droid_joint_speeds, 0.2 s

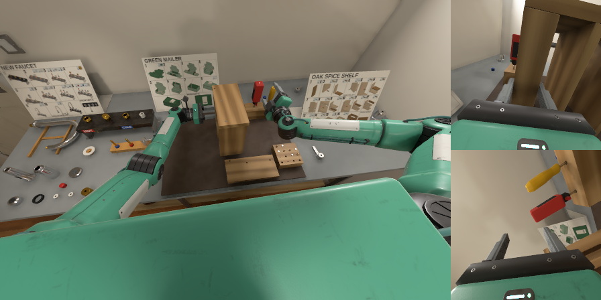R joints 63 61 -94 117 -33 -60 42, 659 -295 263, 100 1 -4, -4 39 -92, 75. L joints 47 -2 -20 31 106 -78 76, 726 -51 125, 0 -100 0, -100 0 0, 50. Torso joints 790. Base. Head -9 58. Camera 124 -12 706, 52 -8 -85, -15 -99 0

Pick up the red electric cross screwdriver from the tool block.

[0.18, -0.04, 0.38, 0.16, 1.53, -0.30, 0.46, 0.32, 0.01, 0.00, 0.00, -0.02, 0.00, 0.00, -0.01, 0.64, -0.001, 0.000, 0.000, 0.00, 0.00, 0.00]
